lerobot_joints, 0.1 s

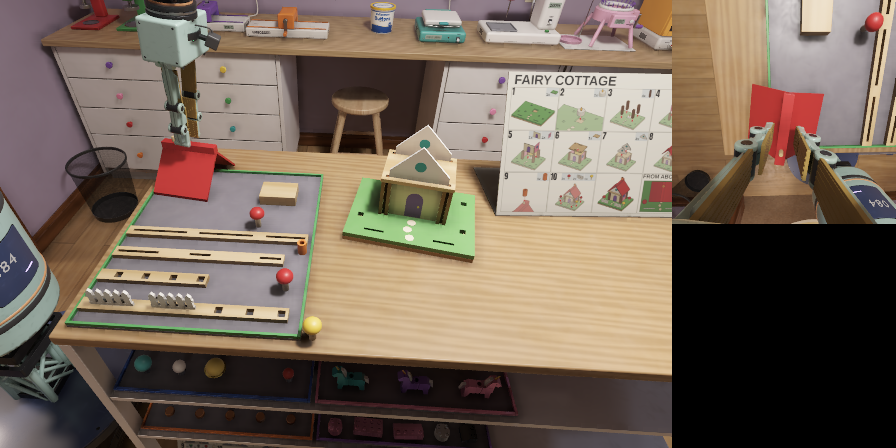R joints -33 25 134 4 27 38, 437 279 131, -10 -3 -99, -14 -99 4, 34. Torso joints 50. Camera 806 -521 578, -3 75 -66, 100 6 2
{"j1.pos": -33.1, "j2.pos": 24.8, "j3.pos": 133.8, "j4.pos": 4.3, "j5.pos": 27.1, "j6.pos": 37.7, "grip.pos": 19, "t1.pos": 49.9}

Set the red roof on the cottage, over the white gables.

{"j1.pos": -33.1, "j2.pos": 26.1, "j3.pos": 134.4, "j4.pos": 4.6, "j5.pos": 25.1, "j6.pos": 37.3, "grip.pos": 19, "t1.pos": 49.9}
